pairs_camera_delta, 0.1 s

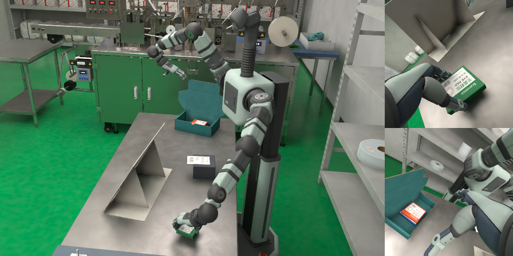R -102 -290 2078, 12 73 67, 92 16 -34, 81, tips 13 -31 89, 18 110 89, 3 111 91, -10 111 88. L -20 399 1413, 2 77 64, 87 30 -38, 70, tips 13 5 104, 17 -78 107, 3 -76 105, -10 -76 102. Base. Camera 1814, 3 -90 -44

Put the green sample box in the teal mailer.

R: position x=-3 y=+2 z=+1 rotation rx=+0.0 ry=+0.2 rz=-0.3 thumb thumb_x=+0 thumb_y=+0 thumb_z=+0 index index_x=+0 index_y=+0 index_z=+0 middle middle_x=+0 middle_y=+0 middle_z=+0 ring ring_x=+0 ring_y=+0 ring_z=+0 | L: position x=-2 y=+0 z=+0 rotation rx=+0.0 ry=+0.1 rz=-0.1 grip=-15 thumb thumb_x=-2 thumb_y=-17 thumb_z=+2 index index_x=+0 index_y=+1 index_z=+0 middle middle_x=+0 middle_y=+9 middle_z=-1 ring ring_x=+1 ring_y=+5 ring_z=+0 | base forward=+0 left=+0 turn_left=+0.0
